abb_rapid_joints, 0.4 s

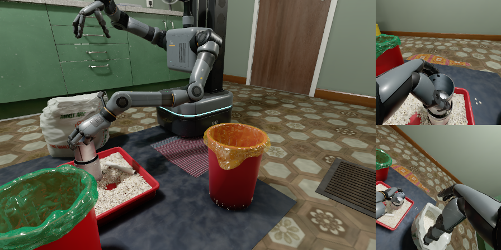R joints 104 39 -62 74 -107 91 -125, 593 43 593, 0 0 -100, 100 0 0, 96, tips 17 -13 122, 29 106 124, 6 107 125, -18 107 121. L joints 29 17 -12 71 15 -46 59, 751 223 206, 32 -49 -81, -86 -51 -3, 69, tips 17 -2 124, 27 -87 125, 6 -88 125, -14 -43 56. Torso joints 15. Camera 837 1020 556, -56 -73 -39, -79 61 -1
T_ROB_R: MoveAbsJ [104.2,39.5,-61.7,74.0,-106.9,91.0,-124.9], vmax, fine, tool0;
T_ROB_R: g_MoveTo 96.0;
T_ROB_R: Set_thumb [16.8,-12.7,121.9];
T_ROB_R: Set_index [29.1,105.9,123.5];
T_ROB_R: Set_middle [5.6,107.0,124.6];
T_ROB_R: Set_ring [-18.0,106.8,121.1];
T_ROB_L: MoveAbsJ [29.1,17.0,-11.7,71.3,14.6,-45.9,58.9], vmax, fine, tool0;
T_ROB_L: g_MoveTo 68.7;
T_ROB_L: Set_thumb [16.5,-1.9,124.5];
T_ROB_L: Set_index [27.2,-86.6,124.8];
T_ROB_L: Set_middle [5.6,-87.6,124.7];
T_ROB_L: Set_ring [-13.6,-43.0,56.3];
Set_torso [14.6];

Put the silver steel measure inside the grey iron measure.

T_ROB_L: MoveAbsJ [28.7,15.8,-12.1,66.4,14.0,-40.9,58.3], vmax, fine, tool0;
T_ROB_L: g_MoveTo 54.0;
T_ROB_L: Set_thumb [18.7,-33.7,122.6];
T_ROB_L: Set_index [26.2,-69.7,123.7];
T_ROB_L: Set_middle [5.6,-69.7,121.7];
T_ROB_L: Set_ring [-13.5,-43.1,56.3];
